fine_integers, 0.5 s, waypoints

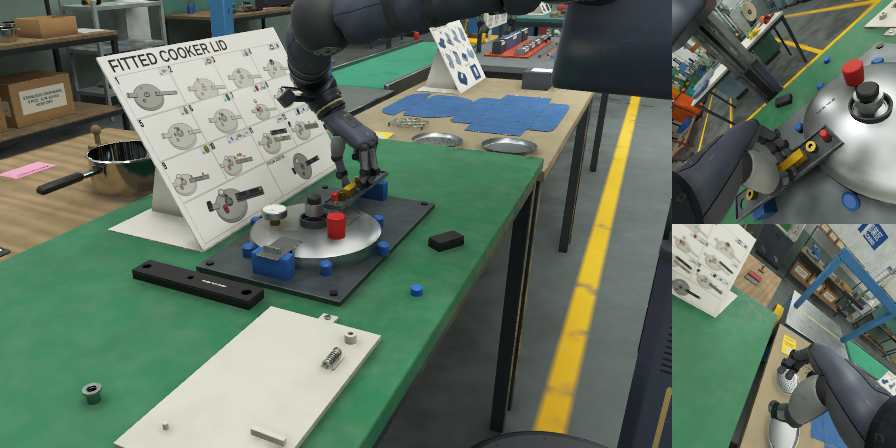R 419 -436 312, 0 0 -100, 100 0 0, 40, tips 15 19 124, 24 75 125, 6 74 125, -10 40 66, -21 39 60. L 471 91 69, 0 0 -100, 100 6 0, 13, tips 16 -33 124, 24 -61 124, 6 -60 125, -11 -43 56, -22 -42 51. Camera -139 1005 457, 53 -75 -39, -82 -58 -1
41889,-43628,31171,22200,22183,49,4014,1505,1920,12432,2400,7451,12550,578,7416,12519,-958,4004,6591,-2106,3881,5973,47062,9107,6904,21515,22869,25,1318,1606,-3275,12393,2362,-6141,12438,619,-6046,12508,-1057,-4281,5555,-2220,-4222,5069

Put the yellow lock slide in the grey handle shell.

41911,-43629,31165,22183,22200,45,4068,1519,1881,12435,2397,7455,12547,576,7420,12515,-965,4003,6539,-2084,3878,5971,47064,9104,6808,21521,22876,15,3586,1409,-2077,12438,2358,-7013,12528,615,-7118,12480,-1049,-4025,6291,-2072,-3848,5746
